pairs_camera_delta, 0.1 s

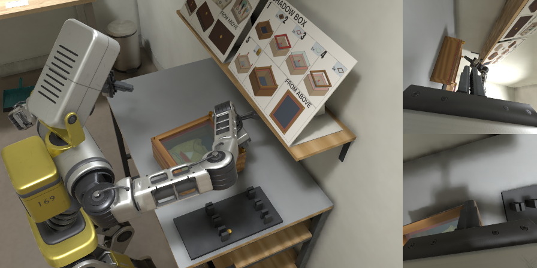R 155 36 1364, 38 51 77, 40 66 -63, 0. L -290 -186 1544, 96 23 -17, 4 -69 -72, 4. Base. Camera 1945, 0 -70 -72

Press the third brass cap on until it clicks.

R: position x=+0 y=+3 z=+3 grip=+1 | L: grip=+3 | base forward=+0 left=+0 turn_left=+0.0
